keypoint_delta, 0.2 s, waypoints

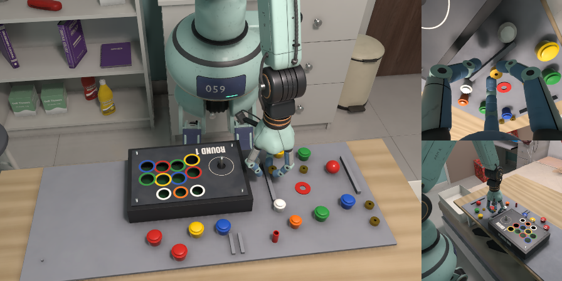R 146 746 668, 0 100 -1, 92 0 40, 25, tips 0 -27 146, 15 8 147, -16 8 147. Base. Camera 1583, 0 70 71, 100 -1 0

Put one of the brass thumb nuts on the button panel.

R480471474517500495478500505t500500500i492498498m507499497 B500500500
